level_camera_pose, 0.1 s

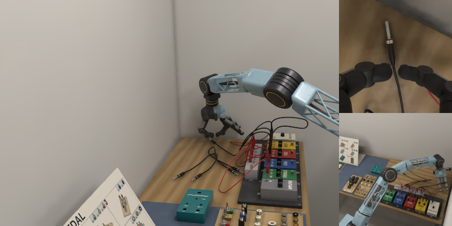R 185 682 1977, 7 98 21, 99 -9 10, 8, tips 0 -17 157, 30 125 157, 0 14 160, -30 125 157. Base. Camera 722, -1 27 96, 100 5 0
R546671744507598521599491510008t500500500i500500500m500500500r500500500 B500500500

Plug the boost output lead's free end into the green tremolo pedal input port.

R546673744507597522599491510008
